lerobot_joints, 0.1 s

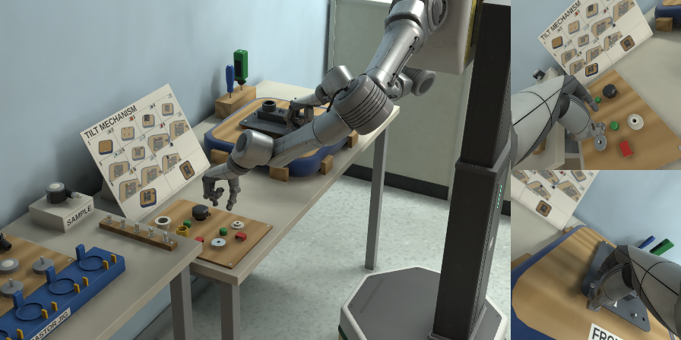R joints 16 10 -66 102 -20 -83 72, 473 50 92, 8 5 -100, 100 1 8, 8, tips 17 34 123, 18 68 124, 7 47 79, -11 44 71. L joints -12 77 -31 103 27 -22 51, 447 574 100, 0 0 -100, -100 -1 0, 15, tips 15 -29 134, 16 -72 135, 7 -47 80, -11 -43 71. Torso joints 869. Base. Camera -458 1999 1116, 43 -77 -48, -87 -49 0
{"right_j1.pos": 15.9, "right_j2.pos": 9.7, "right_j3.pos": -65.7, "right_j4.pos": 102.4, "right_j5.pos": -20.4, "right_j6.pos": -83.0, "right_j7.pos": 72.4, "right_grip.pos": 7, "right_thumb_x.pos": 16.9, "right_thumb_y.pos": 33.8, "right_thumb_z.pos": 122.6, "right_index_x.pos": 18.3, "right_index_y.pos": 68.5, "right_index_z.pos": 124.2, "right_middle_x.pos": 6.7, "right_middle_y.pos": 46.8, "right_middle_z.pos": 79.2, "right_ring_x.pos": -10.7, "right_ring_y.pos": 43.8, "right_ring_z.pos": 71.0, "left_j1.pos": -12.2, "left_j2.pos": 76.9, "left_j3.pos": -31.2, "left_j4.pos": 102.8, "left_j5.pos": 27.5, "left_j6.pos": -21.6, "left_j7.pos": 50.8, "left_grip.pos": 14, "left_thumb_x.pos": 15.0, "left_thumb_y.pos": -28.8, "left_thumb_z.pos": 133.8, "left_index_x.pos": 16.3, "left_index_y.pos": -72.1, "left_index_z.pos": 135.2, "left_middle_x.pos": 6.8, "left_middle_y.pos": -47.2, "left_middle_z.pos": 80.4, "left_ring_x.pos": -10.6, "left_ring_y.pos": -43.1, "left_ring_z.pos": 71.4, "t1.pos": 869.2, "forward.pos": 0.0, "left.pos": 0.0, "turn_left.pos": 0.0}

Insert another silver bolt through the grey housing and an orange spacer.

{"right_j1.pos": 16.5, "right_j2.pos": 9.9, "right_j3.pos": -65.8, "right_j4.pos": 104.1, "right_j5.pos": -19.9, "right_j6.pos": -84.8, "right_j7.pos": 72.0, "right_grip.pos": 7, "right_thumb_x.pos": 16.8, "right_thumb_y.pos": 33.7, "right_thumb_z.pos": 122.6, "right_index_x.pos": 18.3, "right_index_y.pos": 68.2, "right_index_z.pos": 124.0, "right_middle_x.pos": 6.7, "right_middle_y.pos": 46.6, "right_middle_z.pos": 80.4, "right_ring_x.pos": -10.6, "right_ring_y.pos": 43.9, "right_ring_z.pos": 71.2, "left_j1.pos": -12.1, "left_j2.pos": 76.9, "left_j3.pos": -31.3, "left_j4.pos": 102.7, "left_j5.pos": 27.4, "left_j6.pos": -21.6, "left_j7.pos": 50.8, "left_grip.pos": 14, "left_thumb_x.pos": 14.5, "left_thumb_y.pos": -28.9, "left_thumb_z.pos": 133.7, "left_index_x.pos": 16.7, "left_index_y.pos": -72.4, "left_index_z.pos": 135.3, "left_middle_x.pos": 6.0, "left_middle_y.pos": -47.3, "left_middle_z.pos": 80.2, "left_ring_x.pos": -11.1, "left_ring_y.pos": -43.1, "left_ring_z.pos": 71.8, "t1.pos": 869.6, "forward.pos": 0.0, "left.pos": -0.2, "turn_left.pos": 0.0}
